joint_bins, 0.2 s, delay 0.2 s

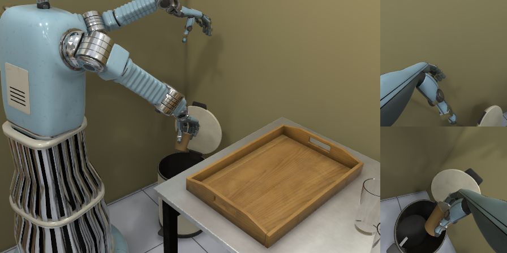R joints 48 28 -61 51 -140 33 -149, 599 -127 517, -30 -5 -95, 92 23 -31, 60, tips 17 49 129, 24 126 128, 6 126 127, -11 121 122, -27 124 106. L joints 81 11 -31 61 23 -72 32, 736 -99 947, 0 0 -100, -97 26 0, 108, tips 16 -23 126, 25 -155 127, 6 -155 127, -11 -156 122, -28 -156 103. Torso joints 307. Camera -732 -1094 1600, 70 49 -53, 58 -82 1

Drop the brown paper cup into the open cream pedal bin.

132 133 120 135 126 128 139 136 128 128 128 128 128 128 128 128 128 128 128 128 128 128 128 134 131 130 134 130 120 128 255 128 128 128 128 128 128 128 128 128 128 128 128 128 128 128 116
